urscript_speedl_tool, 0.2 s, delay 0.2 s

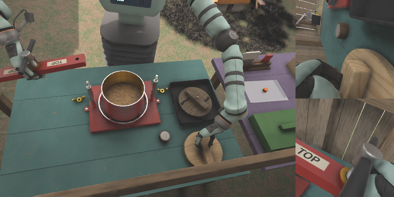R -300 525 395, 41 91 5, 12 0 -99, 7, tips 13 28 101, 18 52 102, 3 45 103. L 308 741 236, 9 84 -54, 98 2 19, 25, tips 13 -20 105, 18 -57 105, 3 -58 105. Base. Camera 775, 9 85 52, 99 -10 0

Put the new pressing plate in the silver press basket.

speedl(in_tool([0.002, 0.001, 0.000, 0.00, 0.00, 0.00]), a=5) # right
rq_move(255) # right
set_thumb([0.000, 0.000, 0.000]) # right
set_index([0.000, 0.000, 0.000]) # right
set_middle([0.000, 0.000, 0.000]) # right
speedl(in_tool([-0.065, -0.002, -0.099, 0.00, 0.00, 0.00]), a=5) # left
rq_move(231) # left
set_thumb([0.000, -0.006, 0.000]) # left
set_index([0.000, 0.010, -0.001]) # left
set_middle([0.000, 0.010, -0.001]) # left
set_base([0.000, 0.000, 0.00])
